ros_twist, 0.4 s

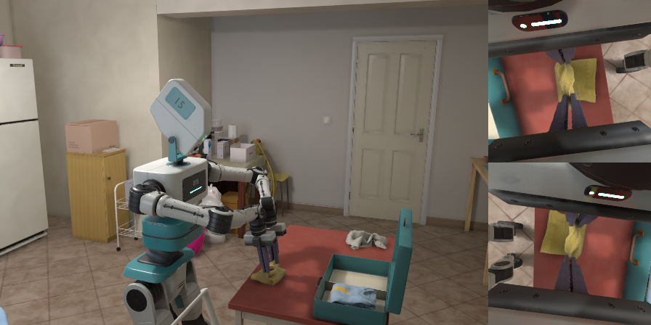R 431 89 71, 19 6 -98, 98 -6 19, 3. L 438 187 69, 17 -7 -98, -98 4 -18, 8. Base. Camera 961 -1539 895, -35 91 -21, 93 36 0

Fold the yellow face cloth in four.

right_twist: {linear: {x: -0.057, y: 0.014, z: -0.036}, angular: {x: -0.03, y: -0.42, z: -0.16}}
right_gripper: {position: 0.000}
left_twist: {linear: {x: -0.034, y: 0.019, z: -0.032}, angular: {x: -0.03, y: -0.44, z: -0.08}}
left_gripper: {position: 0.005}
cmd_vel: {linear: {x: 0.000, y: 0.000}, angular: {z: 0.000}}
